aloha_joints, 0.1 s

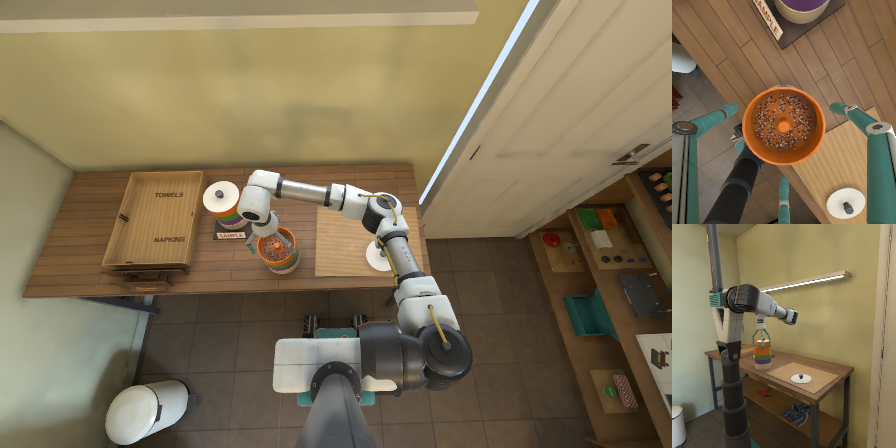R joints 73 -5 -80 80 -109 98 -35, 406 219 196, 0 0 -100, 46 -89 0, 155, tips 0 -84 199, 73 42 200, -73 42 199. Torso joints 525. Base. Camera 37 -3 1167, 41 -1 -91, -1 -100 0
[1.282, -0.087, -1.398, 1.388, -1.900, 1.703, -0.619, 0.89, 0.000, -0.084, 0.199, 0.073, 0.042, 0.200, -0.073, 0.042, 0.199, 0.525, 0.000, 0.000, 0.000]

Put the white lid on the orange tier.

[1.293, -0.042, -1.374, 1.471, -1.901, 1.741, -0.592, 0.77, 0.000, -0.071, 0.199, 0.063, 0.036, 0.200, -0.062, 0.036, 0.199, 0.525, 0.000, 0.000, 0.000]
